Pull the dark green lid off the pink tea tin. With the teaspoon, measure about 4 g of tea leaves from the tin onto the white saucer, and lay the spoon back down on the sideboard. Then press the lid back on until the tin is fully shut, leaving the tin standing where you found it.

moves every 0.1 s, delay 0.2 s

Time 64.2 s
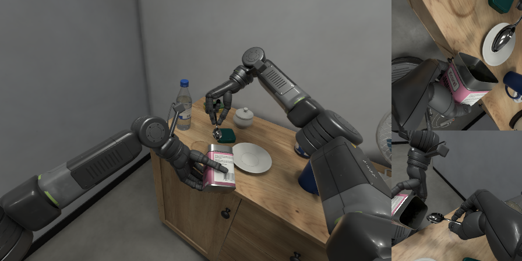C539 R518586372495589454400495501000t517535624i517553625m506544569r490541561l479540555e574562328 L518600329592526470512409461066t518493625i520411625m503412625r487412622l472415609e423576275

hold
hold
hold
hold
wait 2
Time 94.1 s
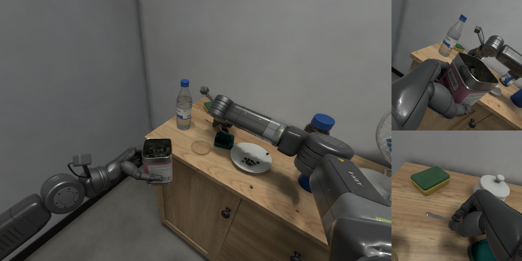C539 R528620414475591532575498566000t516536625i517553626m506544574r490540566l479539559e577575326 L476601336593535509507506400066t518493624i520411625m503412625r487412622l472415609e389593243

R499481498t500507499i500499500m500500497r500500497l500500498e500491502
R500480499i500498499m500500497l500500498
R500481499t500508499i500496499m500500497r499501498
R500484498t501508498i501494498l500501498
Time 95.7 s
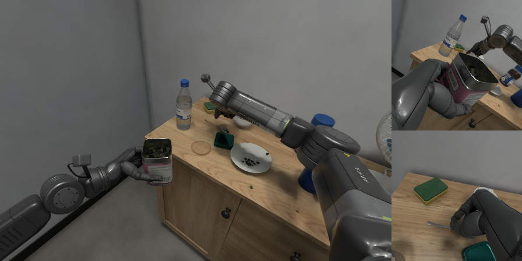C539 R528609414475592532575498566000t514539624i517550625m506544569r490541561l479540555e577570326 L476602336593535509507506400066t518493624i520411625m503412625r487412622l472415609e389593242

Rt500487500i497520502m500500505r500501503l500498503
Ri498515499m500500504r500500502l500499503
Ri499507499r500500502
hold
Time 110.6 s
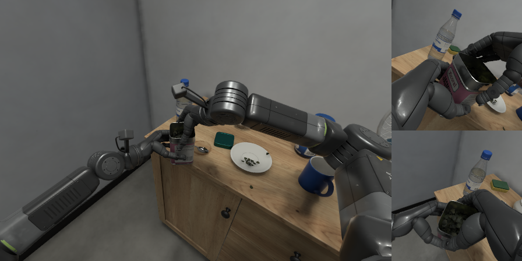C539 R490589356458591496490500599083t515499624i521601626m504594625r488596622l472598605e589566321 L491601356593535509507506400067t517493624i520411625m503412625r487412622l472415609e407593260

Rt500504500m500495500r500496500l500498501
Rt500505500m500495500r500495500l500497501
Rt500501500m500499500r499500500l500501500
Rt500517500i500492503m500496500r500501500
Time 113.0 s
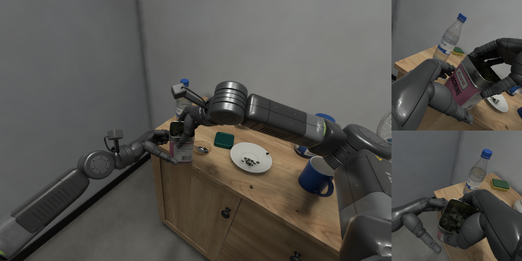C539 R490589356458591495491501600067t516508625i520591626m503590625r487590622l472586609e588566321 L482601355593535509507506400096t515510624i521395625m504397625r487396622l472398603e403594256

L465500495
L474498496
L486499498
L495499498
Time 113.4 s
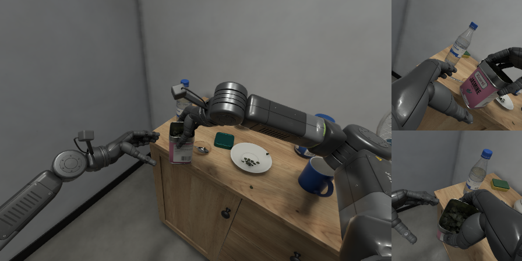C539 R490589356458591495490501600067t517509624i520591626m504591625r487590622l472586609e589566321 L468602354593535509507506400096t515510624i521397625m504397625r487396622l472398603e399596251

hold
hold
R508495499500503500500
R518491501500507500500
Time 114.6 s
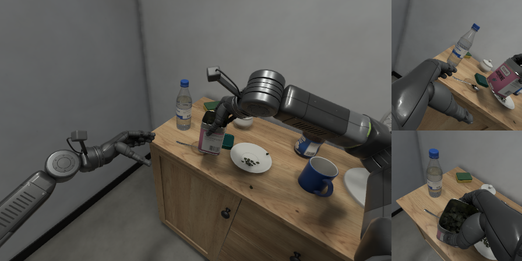C539 R519581363460591512530500595067t517509624i520591626m504591625r487590622l472586609e604559311 L467602353593535509507506400096t515510624i521397625m504397625r487396622l472398603e398596251

R545496519500521499500
R544498521500520499500
R544499522500520499500
R543500523500520499500
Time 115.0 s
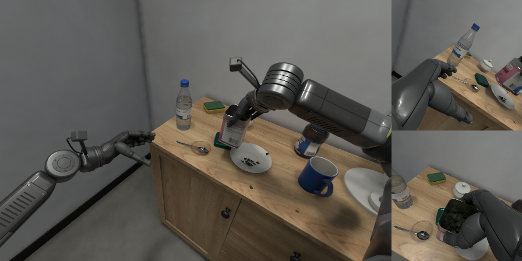C539 R537580371466591522555500584067t517509624i520591626m504591625r487590622l472586609e608557306 L466602353593535509507506400096t515510624i521397625m504397625r487396622l472398603e398596251

R542502524500521499500
R541504524500521499500
R541505526500521499500
R540507527500520499500
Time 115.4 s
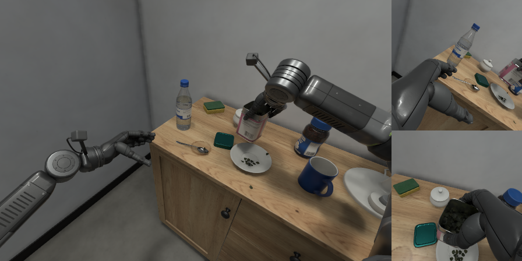C539 R554581381474592530576500566067t517509624i520591626m504591625r487590622l472586609e609557305 L466602353593535509507506400096t515510624i521397625m504397625r487396622l472398603e398596251

R539509529500520499500e492502509
R538512531500520499500e489503512
R537514533500521500500e485506515
R534517534500520500500e482508517
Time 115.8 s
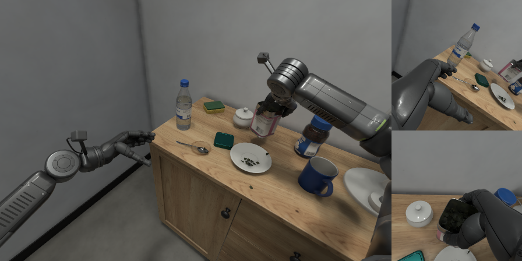C539 R570585393483592535590500543067t517509624i520591626m504591625r487590622l472586609e607559307 L466602353593535509507506400096t515510624i521397625m504397625r487396622l472398603e398596251

R530519532500518499500
R525519528500515499500
R517517521500511499500
R511516513500508500500
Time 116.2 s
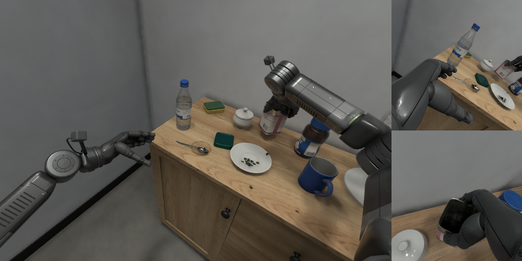C539 R583593406492593537598500520067t517509624i520591626m504591625r487590622l472586609e599562314 L466602353593535509507506400096t515510624i521397625m504397625r487396622l472398603e398596251

R505513506501504500500 L499498498
R501511501
R499507499
R499505499
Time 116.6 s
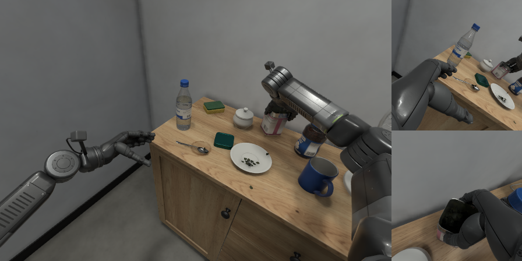C539 R586600410495592538599500513067t517509624i520591626m504591625r487590622l472586609e596564316 L466602353593535509507506400096t515510624i521397625m504397625r487396622l472398603e398596250

hold
hold
hold
hold
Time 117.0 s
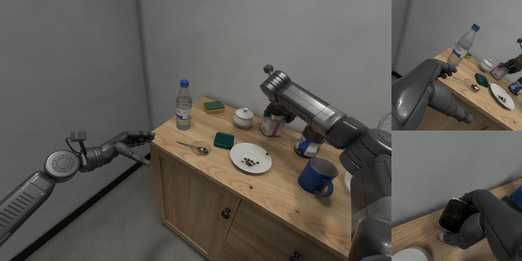C539 R586601410495592538599500513067t518509624i520591626m504591625r487590622l472586609e596564316 L466602353593535509507506400096t515510624i521397625m504397625r487396622l472398603e398596250

R499499498t501538492i500483500m501483498r501495500l500499500
Rt500513499i500494500m500494500r500498500
Rt500499500i500501500m500501500r500501500l500501500
Rt499499500i500501500m500501500r500502500l500502500
Rt499499500i500502500m500502500r500503500l500503500
Rt499499499i500502500m500502500r500503500
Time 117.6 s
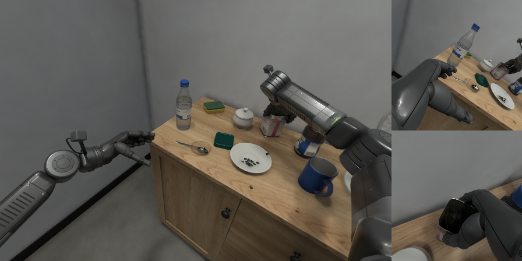C539 R586602410495592538599500513071t518506624i520593626m504592625r487591622l472586609e596565316 L466602353593535509507506400096t515510624i521397625m504397625r487396622l472398603e398596251

Rt499495499i500503501m500506500r500505500l501503500
Rt498487499i500509499m500510500r500509500l501507498
Rt498485500i501509498m500512500r500510500l500512495
Rt499487499i501508497
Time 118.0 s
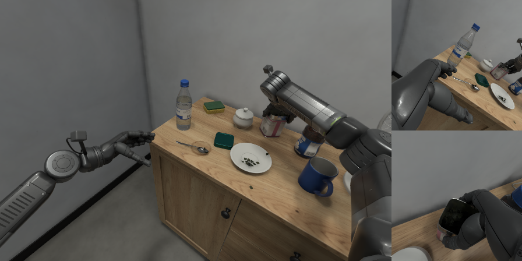C539 R586602410495592538599500513083t517501624i520599626m503599626r487598622l473591608e596565316 L466602353593535509507506400096t515510624i521397625m504397625r487396622l472398603e398596251

Rt499493499i501504499r501505500l500508496
Rl499507496
hold
hold
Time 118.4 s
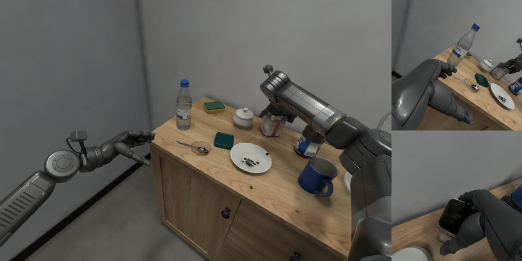C539 R586602410495592538599500513096t515488623i521607624m503607625r487606622l473601604e596565316 L466602353593535509507506400096t515510624i521397625m504397625r487396622l472398603e398596251

R500497499t500501500l500502499
R500491499
R500482499
R499472499
R499466498
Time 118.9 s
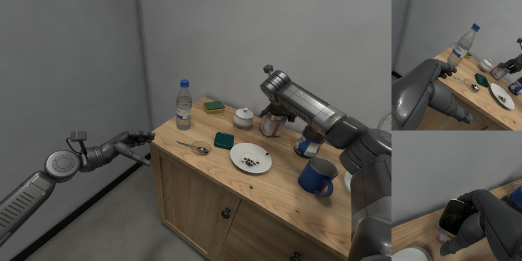C539 R586600410495592538599500513096t515488623i521606624m503607625r488607622l472604602e596564317 L466602353593535509507506400096t515510624i521397625m504397625r487396622l472398603e398596251

R500468498
R500474498
R500484499
hold
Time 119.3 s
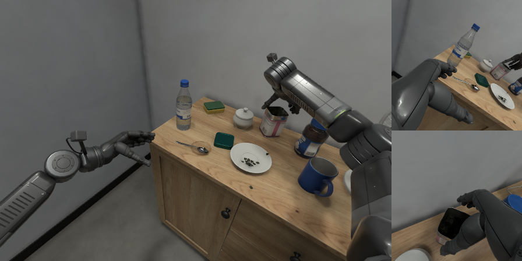C539 R586589410495592538599500513096t515488623i521606624m503607625r488607622l472604602e595561318 L466602353593535509507506400096t515510624i521397625m504397625r487396622l472398603e398596251

hold
hold
hold
hold
hold
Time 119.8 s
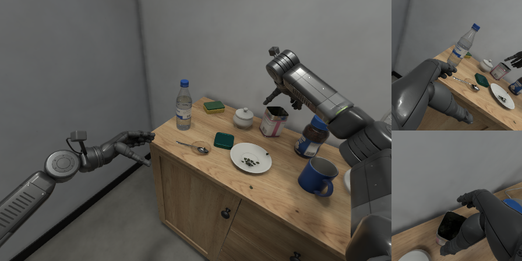C539 R586586410495592538599500513096t515488623i521606624m503607625r488607622l472604602e595561318 L466602353593535509507506400096t515510624i521397625m504397625r487396622l472398603e398596250

R495496492499496500500
R489492484498491499500e512496491
R481489475498484499500e519493486
R474490469497479499500
R466495467496474499500
R460500468495471498500
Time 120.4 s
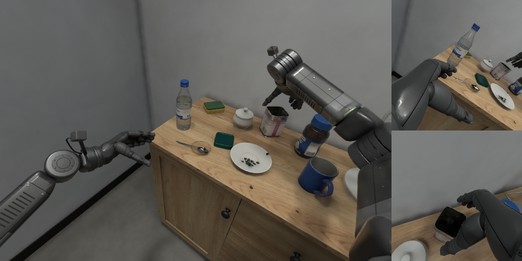C539 R582584405492593536597499523096t515488623i521606624m503607625r488607622l472604602e599559315 L466602353593535509507506400096t515510624i521397625m504397625r487396622l472398603e398596250

R455507472495469497500
R453514477495469497500
R452521482496470497500
R452526487496470497500
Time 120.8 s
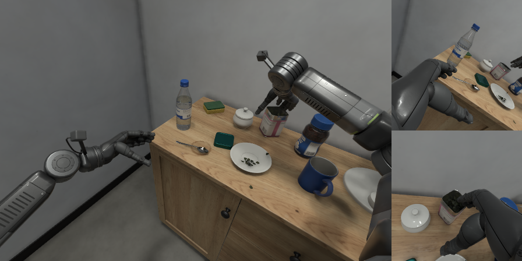C539 R565585392483596524579499561096t515488623i521606624m503607625r488607622l472604602e606559308 L466601353593535509507506400096t515510624i521397625m504397625r487396622l472398603e398596251

R452530492497472497500
R454533497498474497500
R458534501498478497500e488509511
R464532503499481497500
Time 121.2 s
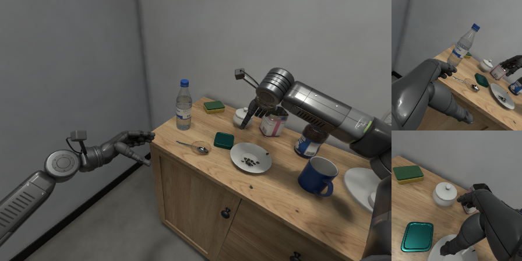C539 R547596388480597512550500586096t515488623i521606624m503607625r488607622l472604602e604562310 L466602353593535509507506400096t515510624i521397625m504397625r487396622l472398603e398596251

R472526504499486498500
R480519503500490499500
R489510502500495500500
hold
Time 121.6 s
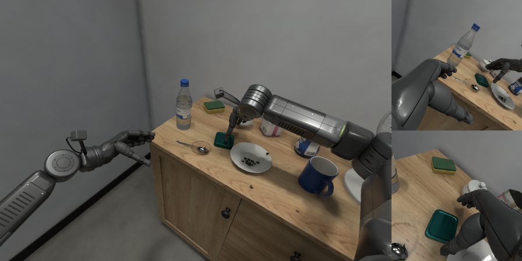C539 R535607389481598506530500595096t515488623i521606624m503607625r488607622l472604602e600564313 L467601353593535509507506400096t515510624i521397625m504397625r487396622l472398603e398596251

hold
hold
hold
R500504498t500504501i500499500m501499500r500499500l500499500
R501511498t500511502i500495502m501495500r500495500l500497502
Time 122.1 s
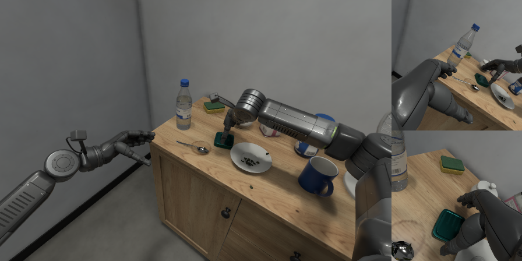C539 R532610390481598505526500597096t515488623i521606624m503607625r488607622l472604602e598565315 L466601353593535509507506400096t515510624i521397625m504397625r487396622l472398603e398596251

R501516498i500495501
R501517498i500492501m500495500r500496500
R500515498t500504500m500495500r500496500l500498501
R500512498t500503500i500496500m500495500r500496500l500497502
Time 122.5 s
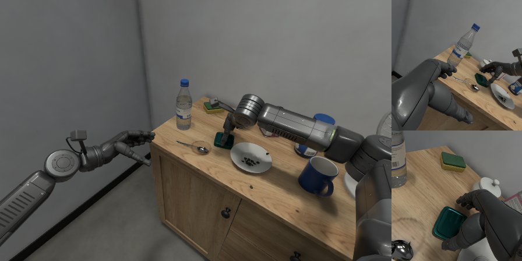C539 R533615389481598505526500597089t515498625i521601626m504602625r488602622l472602604e599566314 L467601353593535509507506400096t515510624i521397625m504397625r487396622l472398603e398596251

Rt500503500i500496500m500495500r500496500
R499501499t500504500i500496500m500495500r499496500l500497501
Rt500499500i500501500m500495500r499495500l500495502
Rm500495500r500495500l500495502
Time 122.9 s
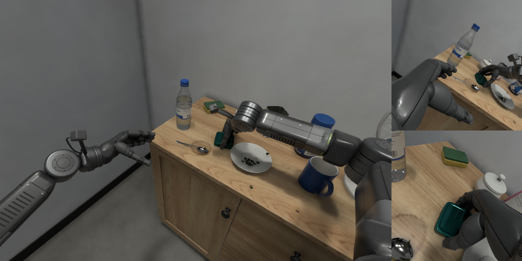C539 R533619389481598505526500597080t515501625i521595626m504596625r488597622l472598606e599568314 L467601353593535509507506400096t515510624i521397625m504397625r487396622l472398603e398596251

Rt500516501i500491501m500497500r500495500
Rt501536497i499481501m500493500
Rt503549491i499475499m500489499r500494500
Rt502547491m500488499
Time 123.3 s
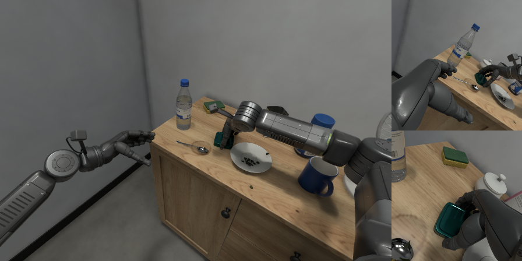C539 R533620389481598505526500597076t515502625i521593626m504594625r487592622l473590609e598568314 L467601353593535509507506400096t515510624i521397625m504397625r487396622l472398603e398596251

Ri500474499m500487499r501493500l500501500
Rt501544491m500486499r501492500
hold
R500496499
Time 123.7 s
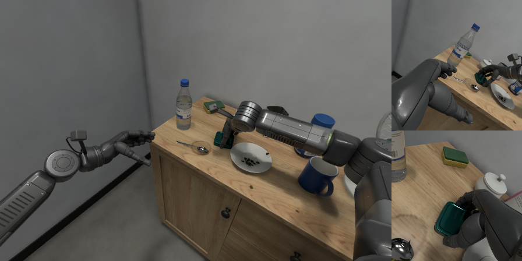C539 R533620389481598505526500597075t516504625i521594626m504595625r487593621l473590609e598568314 L467601353593535509507506400096t515510624i521397625m504397625r487396622l472398603e398596251

R500490499
R503480500500502500500
R506471501500505500500
R513464504500509499500
R519460506500512499500
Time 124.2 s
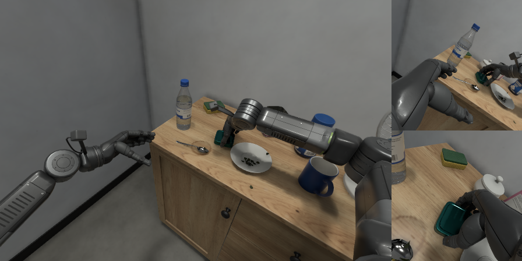C539 R533615390481598505527500596075t516504625i521594626m504594625r487593621l473591609e599566314 L467601353593535509507506400096t515510624i521397625m504397625r487396622l472398603e398596251

R525460508500516500500
R529461509501519500500t500544491
R531465510501521500500e497489504
R531468511500521500500
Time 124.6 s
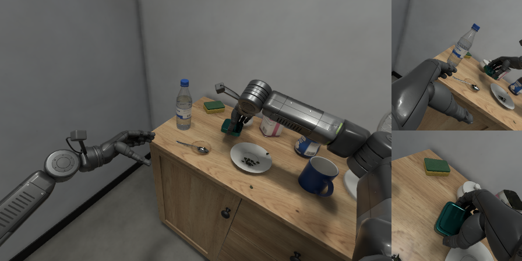C539 R540603392483598507541500591075t516504625i521594626m504594625r487593621l473591609e599564314 L467601353593535509507506400096t515510624i521397625m504397625r487396622l472398603e398596251

R531473511500521500500
R530476511500521500500
R531480510500520499500
R531482510500520499500
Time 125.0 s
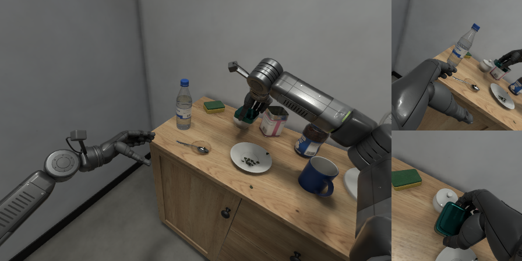C539 R554589397485598513567500574075t516504625i521594626m504594625r487593621l473591609e597560316 L466601353593535509507506400096t515510624i521397625m504397625r487396622l472398603e398596251

R531484511500521499500
R530486511500521500500
R530490511500521500500
R531494510501520500500
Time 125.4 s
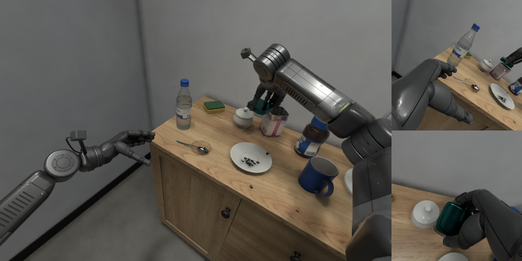C539 R566583402490598516585500553075t515504625i521594626m504594625r487593621l473591609e593558319 L467601353593535509507506400096t515510624i521397625m504397625r487396622l472398603e398596251

R530498510501520499500t500544492m501487499
R530503510500520499500e486495508
R526507509500518499500
R521510508501515500500
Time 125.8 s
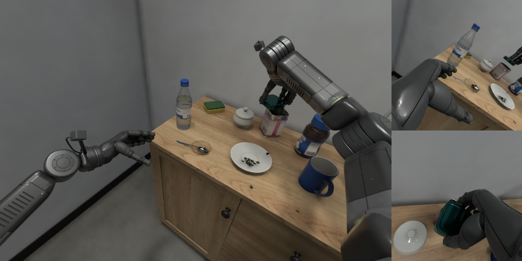C539 R578582406494598518596500528075t515504625i521594626m504594625r487593621l473591609e589557322 L467601353593535509507506400096t515510624i521397625m504397625r487396622l472398603e398596250

R514512504501510500500
R509511502500506500500
R504506500
hold
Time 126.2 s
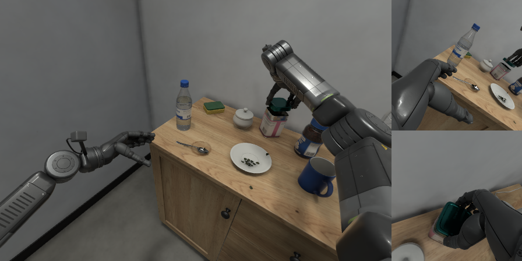C539 R585586410497598519599500511075t515504625i521594626m505594625r487593621l473591609e586557324 L466602353593535509507506400096t515510624i521397625m504397625r487396622l472398603e398596251

hold
hold
R497500499499500497500
R496501500497501495500
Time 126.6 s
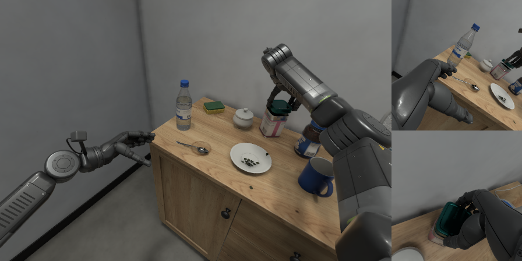C539 R586588410498598519600500509075t515504625i521594626m505594625r487593621l473591609e585558324 L466602353593535509507506400096t515510624i521397625m504397625r487396622l472398603e398596250

R494502501496501493500
R495502501496501493500
R496504500497501495500
R498505499
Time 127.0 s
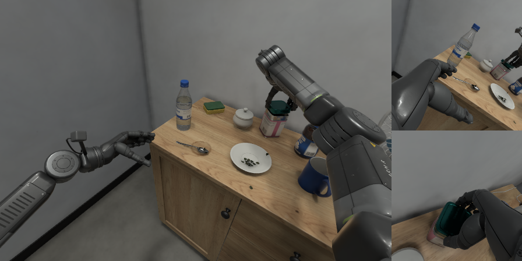C539 R585590411506599514599493508075t515504625i521594626m505594625r487593621l473591609e580558327 L466602353593535509507506400096t515510624i521397625m504397625r487396622l472398603e398596250

R501504497
R502502496
R503499495
R503499495
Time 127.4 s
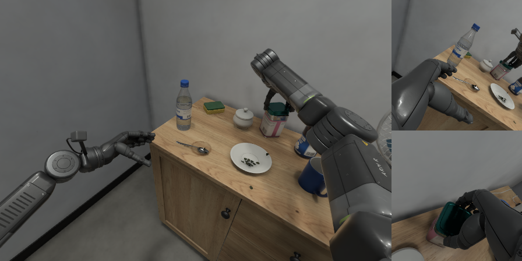C539 R585592410508599513599491508075t515504625i521594626m505594625r487593621l473591609e579559327 L466602353593535509507506400096t515510624i521397625m504397625r487396622l472398603e398596250

R503500496502500502500
R503501496503500504500
R503502496505500506500
R502502496505500507500
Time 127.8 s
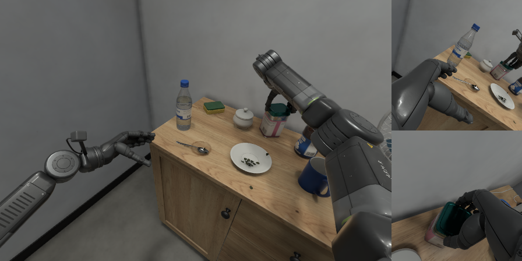C539 R586592409506599514599493508075t515504625i521594626m505594625r487593621l473591609e581559326 L466602353593535509507506400096t515510624i521397625m504397625r487396622l472398603e398596250

R501504497504500505500
R500505499503500503500
R499505499
R499504499
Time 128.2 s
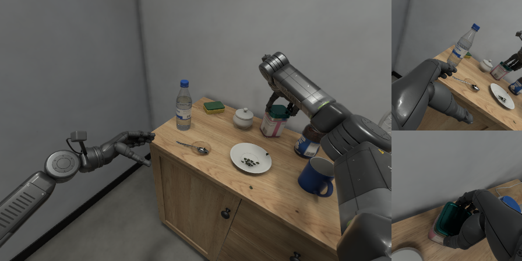C539 R587594409499598520600500508075t515504625i521594626m505594625r487593621l473591609e586561323 L466602353593535509507506400096t515510624i521397625m504397625r487396622l472398603e398596251

R499502499
hold
hold
R499505499
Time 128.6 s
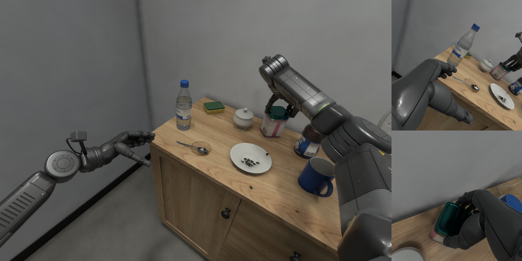C539 R587595409498598521600500507075t515504625i521594626m505594625r487593621l473591609e587562323 L466602353593535509507506400096t515510624i521397625m504397625r487396622l472398603e398596251

R499508499
R499513499t502544492
R499518499
R500522499t503545492i499475500m499487500r500493501
R500524500
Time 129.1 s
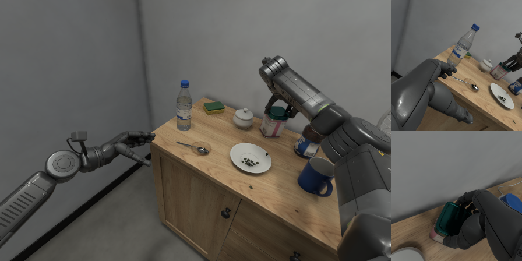C539 R587596410498598522600500507075t516504625i522594625m505594625r488593621l473591609e588562324 L466602354593535509507507400096t515510624i521397625m504397625r487396622l472398603e399596252

R500522500
hold
Rr500495500
R500509500
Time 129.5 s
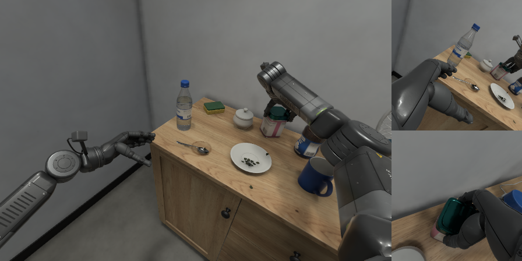C539 R587600410499598522600500508072t516506625i522594625m504591625r487590622l473591609e588564323 L467602354593535509507506400096t515510624i521397625m504397625r487396622l472398603e399596252

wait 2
R500504500
R500498499
R500491500
R500484499
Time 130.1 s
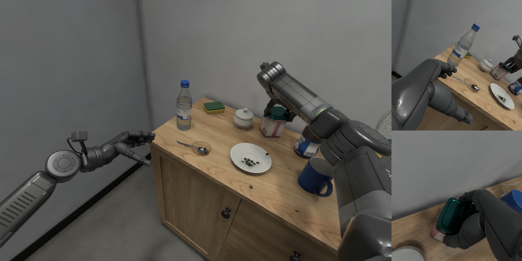C539 R587600410499598521600500508072t516506625i522594625m504591625r487590622l473591609e588564323 L467602354593535509507506400096t515510624i521397625m504397625r487396622l472398603e399596252

R500481498
R499482497
R499488497
R499491498
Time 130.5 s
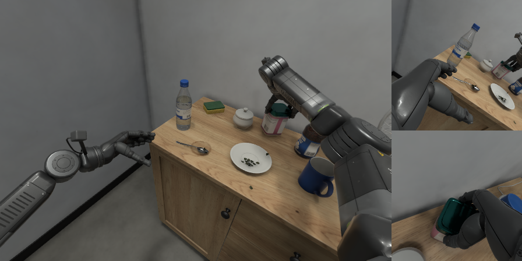C539 R587595409498598521600500508072t516506625i521594625m504591625r487590622l473591609e587562322 L466602353593535509507506400096t515510624i521397625m504397625r487396622l472398603e398596250

hold
hold
hold
R499501498500499500500e501498500
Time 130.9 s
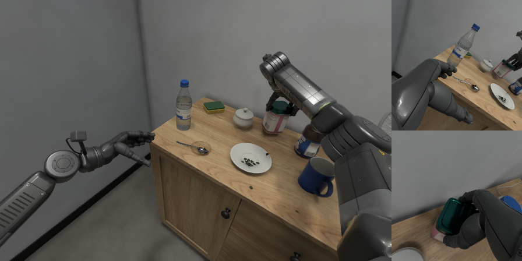C539 R587593409498598521600500507072t516506625i521594625m504591625r487590622l473591609e587561323 L466602353593535509507506400096t515510624i521397625m504397625r487396622l472398603e398596250

R499505499
R500509499500499501500
R499511499501499501500
R500511498501498501500
R499509498
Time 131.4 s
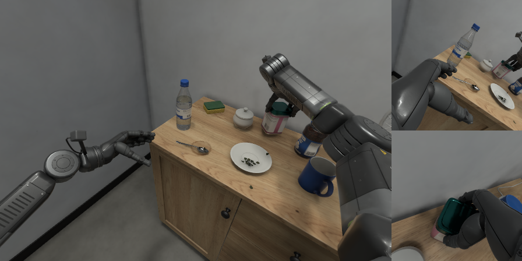C539 R586596409497598520600501509072t516506625i521594625m504591625r487590622l473591609e588562322 L466601353593535509507506400096t515510624i521397625m504397625r487396622l472398603e398596250

R500504498
hold
hold
R500499499
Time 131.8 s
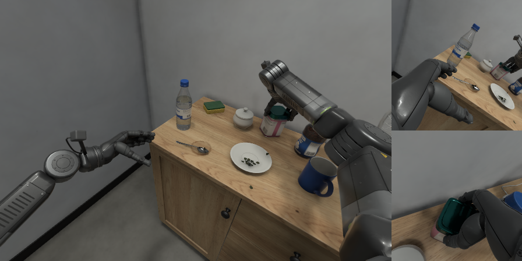C539 R586600409497598521599501510072t516506625i521594625m504591625r487590622l473591609e589563321 L466601353593535509507506400096t515510624i521397625m504397625r487396622l472398603e398596250

hold
R500500499t500522499i499487501m500495500r500497500
Rt499500500i500500501m500499500r500499500
Rt500499500i500501500m500501500r500501500l500501500
Rt500499500i500501500m500502500r500502500l500502499
Ri500502500m500503500r500503500l500503499
